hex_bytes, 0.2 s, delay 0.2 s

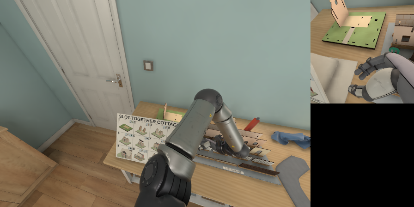R 238 581 298, -84 54 -8, 21 45 87, 19, tips 13 23 105, 20 55 105, 6 55 105, -9 34 55. Base. Head -75 40. Camera 713, 0 64 76, 100 0 0

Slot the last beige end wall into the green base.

8A49226A87566767CFC5D800800800800800800800800800800800800800800800800800
